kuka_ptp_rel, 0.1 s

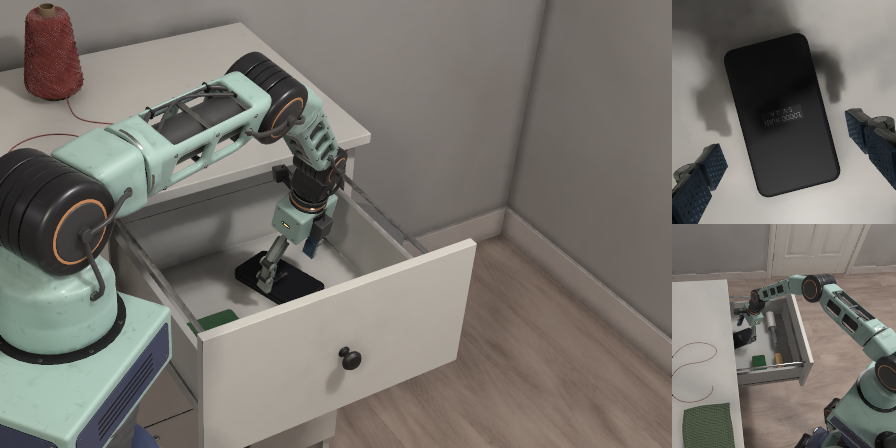R joints 16 88 17 53 -4 34 -85, 675 -26 59, 14 22 -97, 94 -32 7, 109. Torso joints 438. Camera -723 -554 1251, 77 24 -59, 35 -94 6

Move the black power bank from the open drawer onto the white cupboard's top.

PTP_REL {A1 -0.56, A2 1.39, A3 0.02, A4 -1.87, A5 0.00, A6 0.38, A7 0.12}
GRIP(106.3)
